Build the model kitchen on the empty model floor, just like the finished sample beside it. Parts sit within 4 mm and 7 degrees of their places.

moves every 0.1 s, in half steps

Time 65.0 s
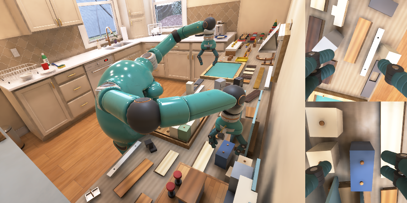C531 R559629360500600500421500562067t500457645i512542647m488542647e490560333 L581591505500600500406500533058t500538645i512463647m488463646e539552564

B506494507
hold
hold
hold
hold
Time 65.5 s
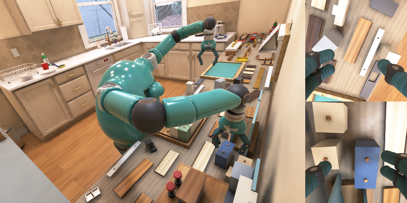C531 R561628361500600499420500561067t500457645i512542647m488542647e492560332 L581591505500600500405500532058t500538645i512463647m488463646e538552563

hold
hold
hold
R507500493
R516500481
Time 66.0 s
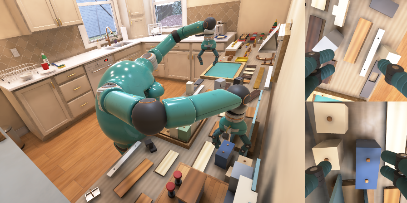C531 R561629360500600500420500561067t500457645i512542647m488542647e492561332 L581591505500600500405500532058t500538645i512463647m488463646e539552563

R528500466
R535500459
R531502467500498500500
R520502476
R509500489
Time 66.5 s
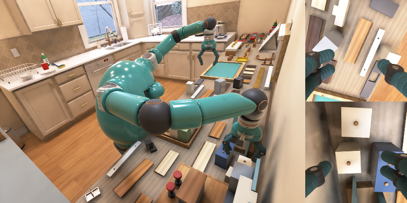C531 R569629351499600500420499560067t500457645i512542647m488542647e496563334 L582591505500600500405500532058t500538645i512463647m488463646e539552563

R502500496499500498500
hold
hold
hold
R502502499502500499500
hold
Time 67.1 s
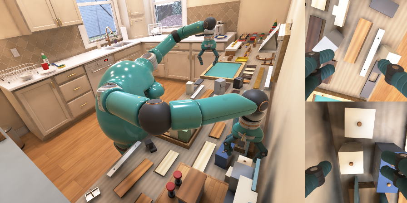C531 R569629351500600500420500560067t500457645i512542647m488542647e496563334 L582591505500600500405500532058t500538645i512463647m488463646e539552563

R500500500
hold
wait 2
R500498500498500501500
hold
hold
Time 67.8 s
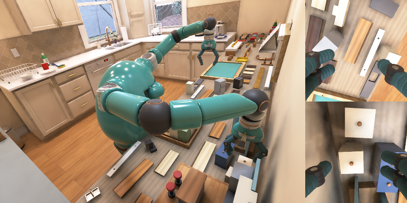C531 R569629351500600500420500560067t500457645i512542647m488542647e496563334 L582591505500600500405500532058t500538645i512463647m488463646e539552563

hold
R507506507t500501500i500499500m500499500
R513514515t500507500i500495500m500495500
R518530519t500504500i500497500m500497500
R522544519t500506500i500495500m500495500
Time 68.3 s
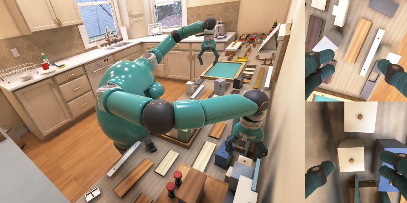C531 R571632353500600500420500560060t500461645i512539647m488539647e499565336 L581591505500600500405500532058t500538645i512463647m488463646e539552563

R518554509502502499500t500514498i500489499m500489499
R510556500t500503500i500498500m500498500
R505544497t500508499i500493499m500493499
R502528499t500494501i500502500m500502500
Rt500496501
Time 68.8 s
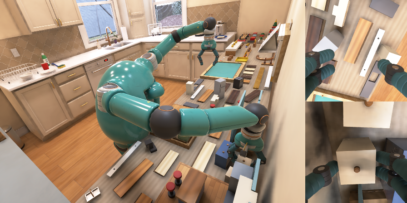C531 R574644354500600500420500561047t500469645i512532646m488532646e502571338 L581591505500600500405500532058t500538645i512463647m488463646e539552563

R500502500t500494501
Rt500504501i500496501m500496501
Rt500505500
hold
Rt500502499i500499499m500499499
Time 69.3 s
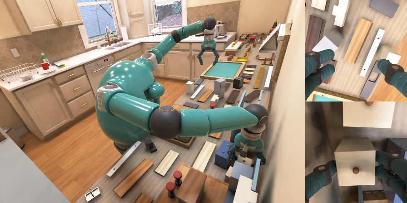C531 R574645354500600500420500561046t500468646i512531647m488531647e502572338 L581591505500600500405500532058t500538645i512463647m488463646e539552563

Rt500507498i500496499m500496499
Rt500513497i500492498m500492498
Rt500515496i500489498m500489498
hold
Rt500514496i500488497m500488497
Rt500513497
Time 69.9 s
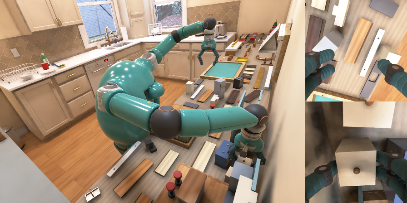C531 R574645354500600500420500561043t500470645i512530646m488530646e502572338 L582591505500600500405500532058t500538645i512463647m488463646e539552563

Rt500512497i500489498m500489498
R500498500i500490498m500490498
R498488501t500512497
R497472502t500511497
R495446503
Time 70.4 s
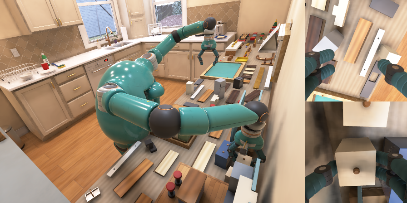C531 R574641354500600500420500561043t500470645i512530646m488530646e502570337 L582591505500600500405500532058t500538645i512463647m488463646e539552563

R487424506m500491498
R471412515
R453414527500496500500
R436426544500482500500
R428444557499464503500e461458483
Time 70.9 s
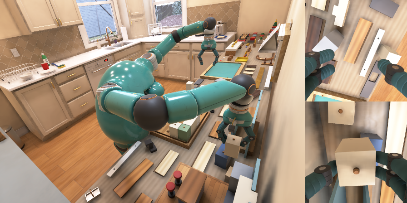C531 R562619362501600500415501553043t500470645i512530646m488530646e493558333 L581591505500600500405500532058t500538645i512463647m488463646e539552563

R439470556499442503500
R456488552498424501500
R465498551500416500500
R469500553501416502500
R472500558499416503500
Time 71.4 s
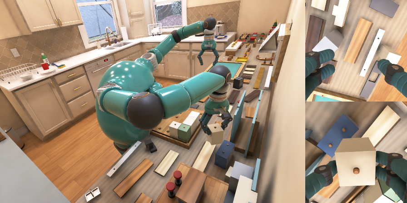C531 R551616377500600500401500483043t500470645i512530646m488530646e490556331 L581591505500600500405500532058t500538645i512463647m488463646e539553563

R475500563498416501500e516498513
R481500564500416500500e520498515
R482500566500416500500e525500519
R486502568501418502500e531506525
R491498572500418500500e536504531
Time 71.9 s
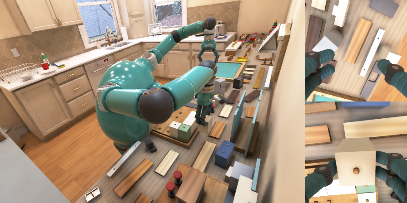C531 R546616395500600500444500417043t500470645i512530646m488530646e497556336 L581590505500600500405500532058t500538645i512463647m488463646e539552563

R494500577500416500500e543506538
R497502580500416500500e547508543
R502498581500418500500e547506550
R505498584500416500500e548506559
R507500588500416500500
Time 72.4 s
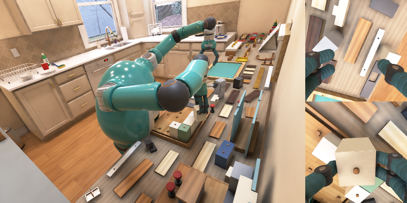C531 R546616418500600500520500402043t500470645i512530646m488530646e510557349 L581590505500600500405500532058t500538645i512463647m488463646e538552563

R512500591500416500500
R516500591500420500500
R517500588500426500500
R515500572502438499500
R512504553502456499500
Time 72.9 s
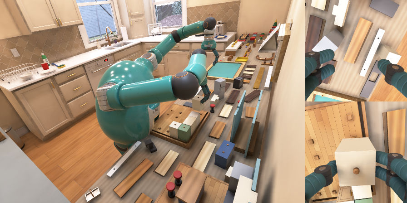C531 R550617440500600500577500436043t500470645i512530646m488530646e521560369 L582591505500600500405500532058t500538645i512463647m488463646e539552563

R508518529500474500500
R504534512500488500500
R501552502
R500562500
R500550500
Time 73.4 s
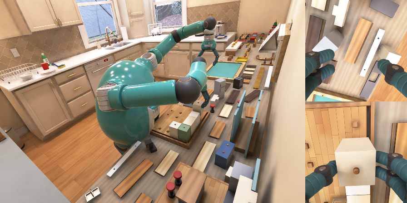C531 R551629443500600500582500443043t500470645i512530646m488530646e523567373 L582591505500600500405500532058t500538645i512463647m488463646e539552563

R500532500
R500514500
hold
hold
R499500498
R498502497
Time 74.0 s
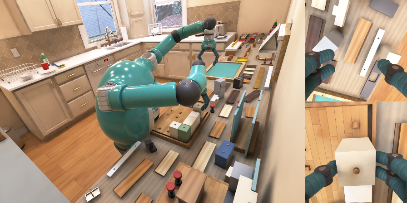C531 R551632443500600500582500443043t500470645i512530646m488530646e523569373 L582591505500600500405500532058t500538645i512463647m488463646e538552563

R497506495
R497508492
R497508492
R495508493498500501500
R497508495
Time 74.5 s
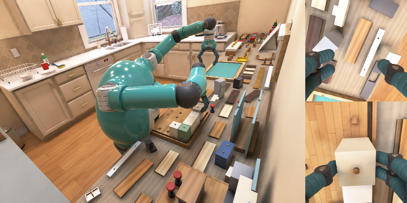C531 R550634441499600499582500442043t500470645i512530646m488530646e523570371 L582591505500600500405500532058t500538645i512463647m488463646e538552563

R498510497
R499510498
R500512500
R500512500
R500512500
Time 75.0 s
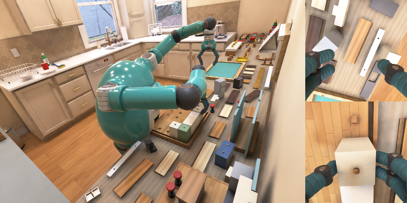C531 R550637441499600499582500442043t500470645i512530646m488530646e523572371 L582591505500600500405500532058t500538645i512463647m488463646e538552563

R500510500
R500506500
R500504500
hold
hold
R500500500
hold
hold
hold
R500500500
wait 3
Rt500510498i500491498
Rt500504499i500496499m500496499
